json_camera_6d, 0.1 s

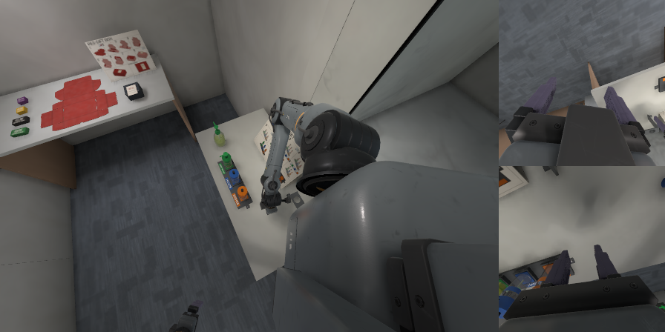R 99 227 917, 0 41 91, 29 88 -39, 46. L -193 548 585, 0 41 91, 18 -90 40, 94. Base. Head -80 66. Camera 1071, 0 -41 -91
{"right": {"position": [0.099, 0.227, 0.917], "rotation": [0.958, -0.262, 0.120, 0.288, 0.875, -0.389], "gripper": 0.046}, "left": {"position": [-0.193, 0.548, 0.585], "rotation": [-0.984, -0.160, 0.072, 0.176, -0.899, 0.400], "gripper": 0.094}, "base": [0.000, 0.000, 0.000], "head": [-1.394, 1.153]}

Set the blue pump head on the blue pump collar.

{"right": {"position": [0.130, 0.269, 0.913], "rotation": [0.962, -0.246, 0.114, 0.271, 0.880, -0.391], "gripper": 0.046}, "left": {"position": [-0.194, 0.548, 0.585], "rotation": [-0.984, -0.161, 0.071, 0.176, -0.900, 0.400], "gripper": 0.094}, "base": [0.000, 0.000, 0.000], "head": [-1.392, 1.153]}
